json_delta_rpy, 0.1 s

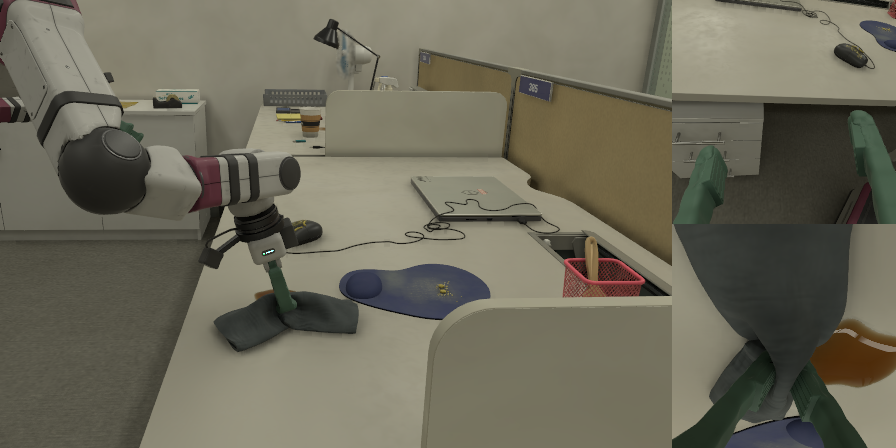R 307 -404 35, 25 -13 -96, 57 82 4, 7. L 494 308 173, 49 -71 -50, -63 -69 36, 100. Camera -264 -992 435, 72 62 -32, 65 -76 2

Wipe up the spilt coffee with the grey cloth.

{"right": {"position": {"x": -0.7, "y": 4.0, "z": -6.4}, "grip": 0.04}}
